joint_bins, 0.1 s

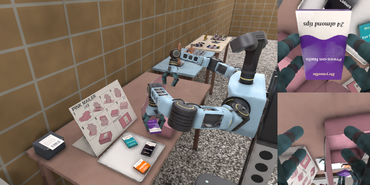R joints 84 52 -68 84 105 -94 -137, 528 -218 183, 0 40 -92, -99 13 6, 53, tips 19 -35 131, 19 35 131, -19 34 131, -19 -35 131. L joints 118 53 -116 110 -76 82 90, 450 224 128, 0 2 -100, 78 62 1, 57, tips 19 36 131, 19 -37 131, -19 -37 131, -19 37 131. Torso joints 600. Base. Camera 90 1034 789, 43 -78 -46, -88 -48 -2

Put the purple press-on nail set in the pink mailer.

128 128 128 128 128 128 128 123 128 128 128 128 128 128 128 128 128 128 128 128 126 111 131 123 131 124 121 96 128 128 128 128 128 128 128 128 128 128 128 128 128 128 128 128
